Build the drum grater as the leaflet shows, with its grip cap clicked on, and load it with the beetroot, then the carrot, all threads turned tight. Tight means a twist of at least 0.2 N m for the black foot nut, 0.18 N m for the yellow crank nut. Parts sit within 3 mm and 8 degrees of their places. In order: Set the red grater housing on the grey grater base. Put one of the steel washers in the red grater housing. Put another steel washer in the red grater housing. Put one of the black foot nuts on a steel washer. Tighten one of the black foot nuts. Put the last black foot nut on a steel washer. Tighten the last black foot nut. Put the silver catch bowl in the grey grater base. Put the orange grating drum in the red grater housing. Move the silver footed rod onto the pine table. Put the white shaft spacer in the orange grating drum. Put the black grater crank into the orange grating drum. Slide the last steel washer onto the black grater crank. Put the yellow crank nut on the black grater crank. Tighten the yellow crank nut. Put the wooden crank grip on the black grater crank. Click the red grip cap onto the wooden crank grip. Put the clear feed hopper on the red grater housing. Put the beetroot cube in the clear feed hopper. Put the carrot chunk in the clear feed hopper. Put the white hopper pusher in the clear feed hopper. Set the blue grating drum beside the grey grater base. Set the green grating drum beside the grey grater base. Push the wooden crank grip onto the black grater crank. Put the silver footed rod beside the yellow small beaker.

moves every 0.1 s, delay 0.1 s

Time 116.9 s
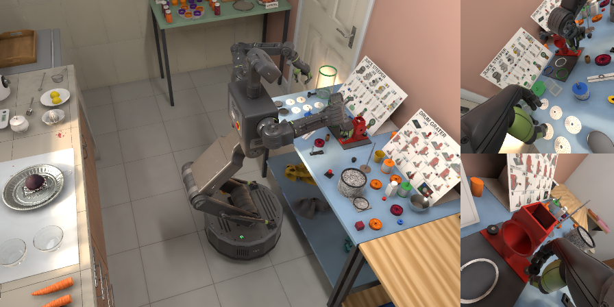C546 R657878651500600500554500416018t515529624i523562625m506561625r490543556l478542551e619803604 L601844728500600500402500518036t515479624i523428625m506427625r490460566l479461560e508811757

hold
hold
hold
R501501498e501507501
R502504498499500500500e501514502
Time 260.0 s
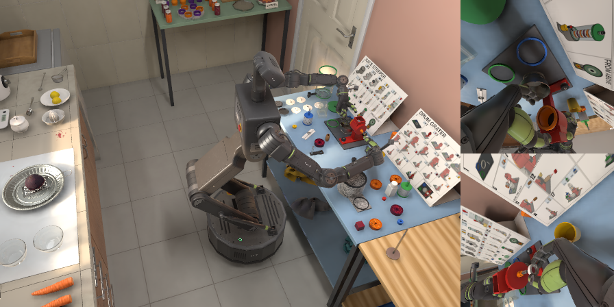C546 R682866631469506595569570518018t515529624i524561625m506562625r490543556l478542551e609850547 L669865671529502404525403506066t515494624i524412625m506413625r490460566l478461559e585833717

L501500487t500502500i500499500m500499500r500500501l500500501
L502499488i501495500r500500502
R499499500 L501500488l500500502
L500499492
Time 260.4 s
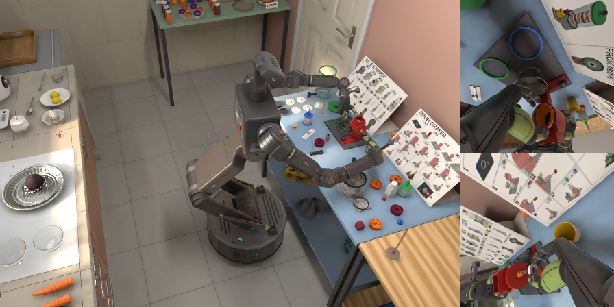C546 R682866631469506595569570518018t515529624i524561625m506562625r490543556l478542551e609850548 L671866665529502404526403505061t515490625i524414626m506414625r490460566l478461560e586832715

hold
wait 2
L499499500t500495500i500505500m500505500
hold
Lt500495500i500505500m500505500
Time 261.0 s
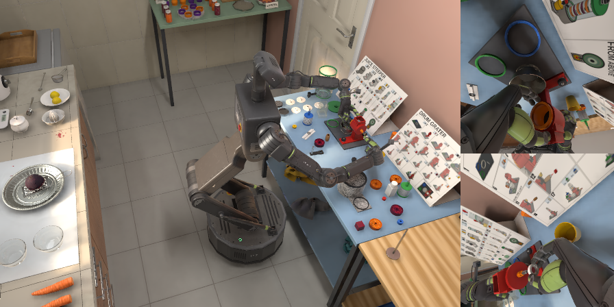C546 R682866631469506595569570518018t515529624i524561625m506562625r490543556l478542551e609850548 L671866664529502404526403505060t515491625i524416625m506416625r490460566l479461560e586833715

Lt500496500i500505500m500505500
Lt500496500i499500500m500505500
Lt500500499i500501500m500501500
Lt501487499i499507500m500506499r500500498l500500499
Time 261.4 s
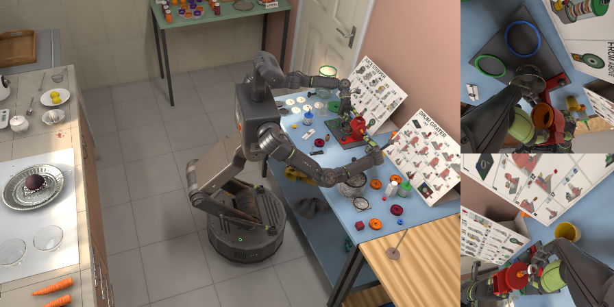C546 R682866631469506595569570518018t515529624i524561625m506562625r490543556l478542551e609850548 L671866664529502404526403505054t515487625i524418626m506419625r490460566l479461560e586833715

Lt502474495i499515498m500513497r500500497l501500497
Lt503465491i498519497m499518495
Lr500500497l501499497
Lt503465490i498521496m499519495r500500497l501500497
